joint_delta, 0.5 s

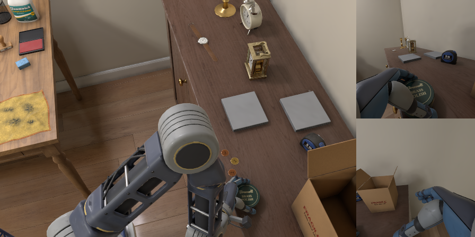R joints 9 -15 -9 142 79 28 -38, 563 -127 271, 30 68 -67, 88 -47 -9, 81, tips 13 -10 103, 18 89 104, 3 90 105, -11 90 102. L joints 16 45 25 143 48 -78 47, 637 201 25, 74 -1 -67, -11 -99 -11, 72, tips 14 5 105, 18 -79 106, 3 -80 105, -10 -77 103. Torso joints 515. Camera 410 -114 987, 8 54 -84, 97 -24 -6

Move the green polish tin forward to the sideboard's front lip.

L500501500499500501499508t500505499i500491499m500488500r500489500
